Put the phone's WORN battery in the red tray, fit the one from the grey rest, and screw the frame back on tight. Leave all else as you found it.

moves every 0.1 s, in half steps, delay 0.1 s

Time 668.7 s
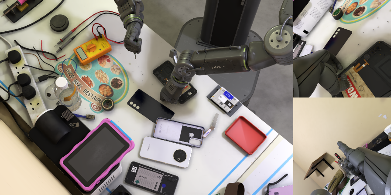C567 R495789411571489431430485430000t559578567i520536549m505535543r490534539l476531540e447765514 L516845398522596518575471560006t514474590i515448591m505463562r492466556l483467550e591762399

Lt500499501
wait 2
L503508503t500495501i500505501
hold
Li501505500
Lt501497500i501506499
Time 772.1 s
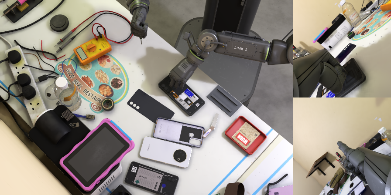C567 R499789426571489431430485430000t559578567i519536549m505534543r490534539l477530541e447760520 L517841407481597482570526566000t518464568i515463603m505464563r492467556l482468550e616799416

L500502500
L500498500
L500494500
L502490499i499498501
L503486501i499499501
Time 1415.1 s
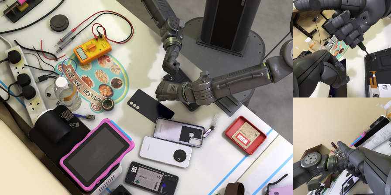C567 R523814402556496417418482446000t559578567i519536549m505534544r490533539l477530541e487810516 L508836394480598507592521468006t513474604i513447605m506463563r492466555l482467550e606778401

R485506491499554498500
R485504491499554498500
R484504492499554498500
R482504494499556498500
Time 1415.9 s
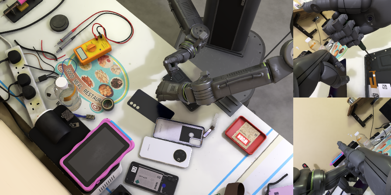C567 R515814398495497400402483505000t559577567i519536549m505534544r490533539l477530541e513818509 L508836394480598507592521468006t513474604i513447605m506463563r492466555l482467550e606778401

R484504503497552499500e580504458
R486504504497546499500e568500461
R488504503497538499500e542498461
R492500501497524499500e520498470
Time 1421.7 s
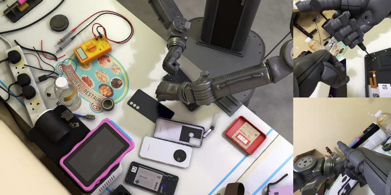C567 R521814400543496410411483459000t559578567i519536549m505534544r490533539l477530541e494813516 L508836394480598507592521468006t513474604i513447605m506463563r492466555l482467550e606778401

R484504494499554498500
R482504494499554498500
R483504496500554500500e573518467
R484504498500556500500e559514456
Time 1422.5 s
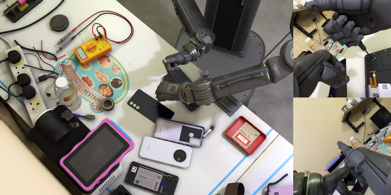C567 R513814398480496402404483520000t559578567i519536549m505534544r490533539l477530541e520819505 L508836394480598507592521468006t513474604i513447605m506463563r492466555l482467550e606778401

R488504503499538498500e542498461
R491500504499524498500
R494494500
R498490501497506499500
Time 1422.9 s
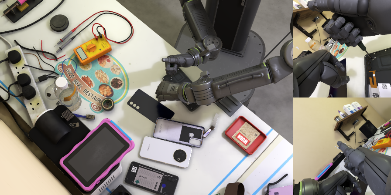C567 R511814399464497407408483536000t559578567i519536549m505534544r490533539l477530541e525818501 L508836394480598507592521468006t513474604i513447605m506463563r492466555l482467550e606778401

R499488503
R501490502
R501494502
hold
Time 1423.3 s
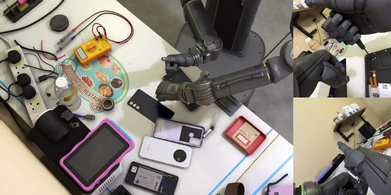C567 R511813399463496407409483537000t559578567i519536549m505534543r490533539l477530541e526818500 L508836394480598507592521468006t513474604i513447605m506463563r492466555l482467550e606778401

hold
R513496501500458500500
R529496503500414500500
R541496509498382501500e328480585
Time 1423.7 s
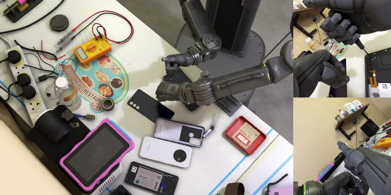C567 R513813398482496402403483518000t559578567i519536549m505534543r490533539l477530541e519818506 L508836394480598507592521468006t513474604i513447605m506463563r492466555l482467550e606778401

R545498518498372501500e298458567
R543498525498370501500e288432537
R540498533501368502500e288406500
R533500538501368502500e290376454
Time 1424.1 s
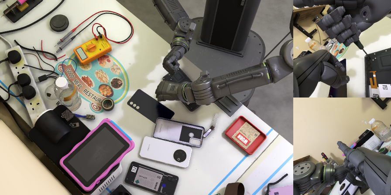C567 R523811401554493416417482447000t559578567i519536549m505534543r490533539l477530541e485809514 L508836394480598507592521468006t513474604i513447605m506463563r492466555l482467550e606778401

R524504542503368503500e306350406
R509508546503370503500e342340371
R496508547504370505500
R489508550504368505500
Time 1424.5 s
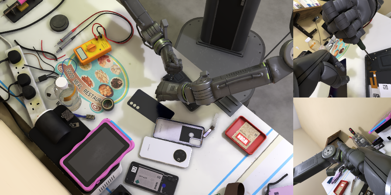C567 R528811410597492476475481405000t559578567i519536549m505534543r490533539l477530541e457786495 L508836394480598507592521468006t513474604i513447605m506463563r492466555l482467550e606778401

R484510550505372507500
R488510538506408508500
R491508521503448507500
R497504508
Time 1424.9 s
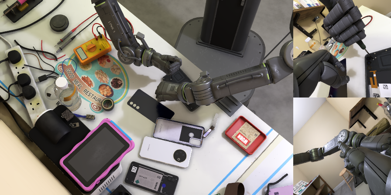C567 R526813418595495532531483406000t559578567i519536549m505534543r490533539l477530541e455776478 L508836394480598507592521468006t513474604i513447605m506463563r492466555l482467550e606778401

R500504504
hold
R503504501
hold
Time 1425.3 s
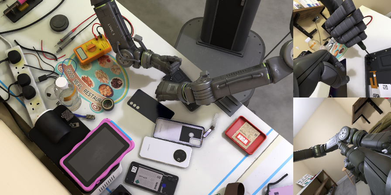C567 R526814418594496535534483407000t559578567i519536549m505534543r490533539l477530541e456776477 L508836394480598507592521468006t513474604i513447605m506463563r492466555l482467550e606778401

hold
hold
R500504500
R500506500500502500500
R501506497500510500500
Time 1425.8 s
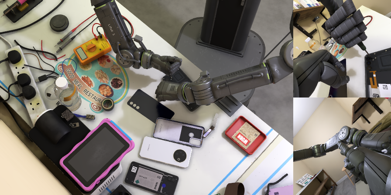C567 R526814418594496535534483408000t559578567i519536549m505534544r490533539l477530541e456776477 L508836394480598507592521468006t513474604i513447605m506463563r492466555l482467550e606778401

R503506497500520500500
R505506491501532497500
R506504489501540497500
R504506488501544497500
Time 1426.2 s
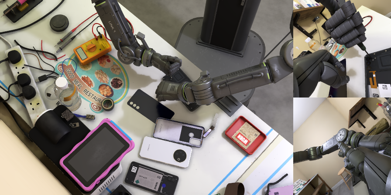C567 R527814416598497520519482403000t559578567i519536549m505534544r490533539l477530541e455777482 L508836394480598507592521468006t513474604i513447605m506463563r492466555l482467550e606778401

R503506486501546497500
R503506486501548497500
R502504484501548497500
R502506484501548497500
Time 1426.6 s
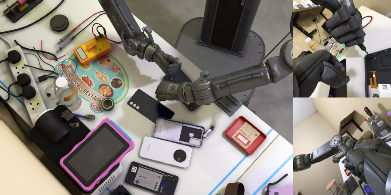C567 R527814413600497493492482402000t559578567i519536549m505534544r490533539l477530541e455781491 L508836394480598507592521468006t513474604i513447605m506463563r492466555l482467550e606778401

R500504485501548497500
R500504485501550497500
R498504486501550497500e537554552
R498504486499550498500e546558552
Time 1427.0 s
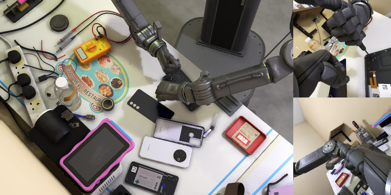C567 R527814409594497465465483408000t559578567i519536549m505534544r490533539l477530541e459789500 L508836394480598507592521468006t513474604i513447605m506463563r492466555l482467550e606778401

R496504486499550498500e557562552
R494504485499550498500e569568556
R494504485499552498500e581568553
R492504486499554498500
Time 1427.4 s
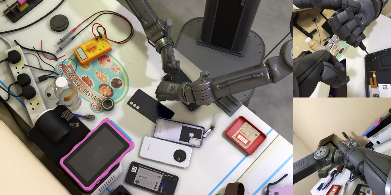C567 R526814405580497440440482422000t559578567i519536549m505534544r490533539l477530541e469800510 L508836394480598507592521468006t513474604i513447605m506463563r492466555l482467550e606778401

R490504487499556498500
R488504486499556498500
R486504488501556497500
R486504488501556497500
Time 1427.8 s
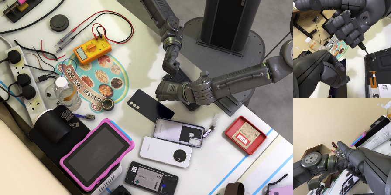C567 R523814402556497417418482445000t559578567i519536549m505534544r490533539l477530541e486809516 L508836394480598507592521468006t513474604i513447605m506463563r492466555l482467550e606778401

R485504491499556498500
R484504492499556498500
R484504494499556498500
R482504494499556498500
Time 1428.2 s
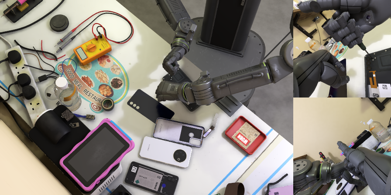C567 R519814400527497404405482474000t559578567i519536549m505534544r490533539l477530541e502815515 L508836394480598507592521468006t513474604i513447605m506463563r492466555l482467550e606778401

R483504496497556499500e571518464
R483504496497554499500e554514453
R482504499497554499500e555510451
R482504499497554499500e572508455
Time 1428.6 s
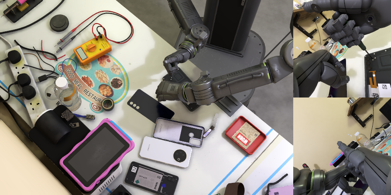C567 R515814398496497400402482505000t559577567i519536549m505534544r490533539l477530541e513818509 L508836394480598507592521468006t513474604i513447605m506463563r492466555l482467550e606778401

R483504501497552499500e580504458
R486504504497546499500e567500459
R488504503497538499500e541498459
R492500501497524499500e519498468
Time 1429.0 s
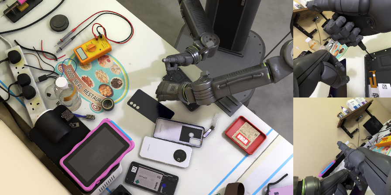C567 R512814399469497405407482531000t559577567i519536549m505534544r490533539l477530541e524818502 L508836394480598507592521468006t513474604i513447605m506463563r492466555l482467550e606778401

R494496500e507500480
R498492501497506499500e501500491
R499488503e500500496
hold
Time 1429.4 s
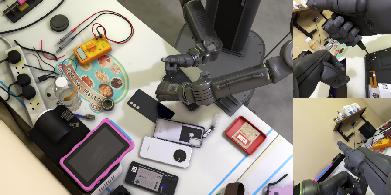C567 R511814398463497407409483537000t559578567i519536549m505534543r490533539l477530541e525818500 L508836394480598507592521468006t513474604i513447605m506463563r492466555l482467550e606778401

hold
hold
hold
R513496501500458500500
R529494501500414500500
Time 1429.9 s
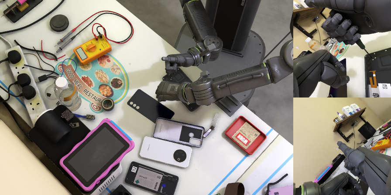C567 R511813398464496407408483536000t559578567i519536549m505534543r490533539l477530541e524819502 L508836394480598507592521468006t513474604i513447605m506463563r492466555l482467550e606778401

R541496509498382501500
R545498518498372501500e300456567
R544498527498370501500
R542498532500368500500
